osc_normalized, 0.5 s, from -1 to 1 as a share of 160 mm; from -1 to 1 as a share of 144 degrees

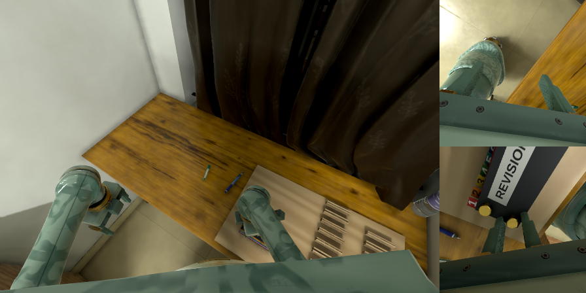R 277 -115 829, 0 0 -100, -100 -5 0, 27. L 312 289 932, 0 1 -100, 95 -31 -1, 91. Base. Camera 96 -6 1540, 60 -5 -80, -9 -100 0

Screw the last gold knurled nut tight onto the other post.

[-0.001, -0.003, -0.002, 0.002, 0.000, 0.090, 0.51, 0.000, 0.000, 0.000, 0.000, 0.000, 0.000, -0.66, 0.000, 0.000, 0.000]
